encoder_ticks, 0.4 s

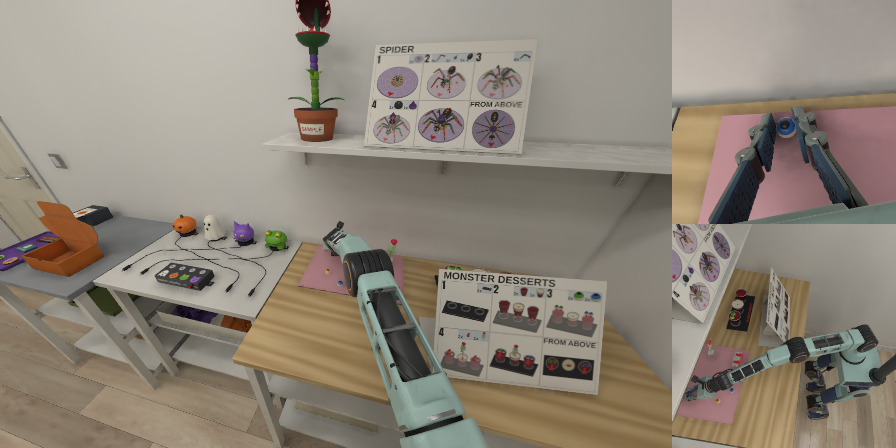R joints -17 77 0 42 -34 17 -138, 886 221 35, 74 6 -68, 7 -100 0, 23. Torso joints 357. Base. Head 5 31. Camera 10 143 697, 85 7 -52, 9 -100 0
1849,2920,2049,2526,1660,2246,477,23,357,0,0,2048,2104,2402

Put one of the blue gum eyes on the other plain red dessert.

1850,2914,2051,2531,1660,2248,476,19,357,0,0,2048,2104,2400
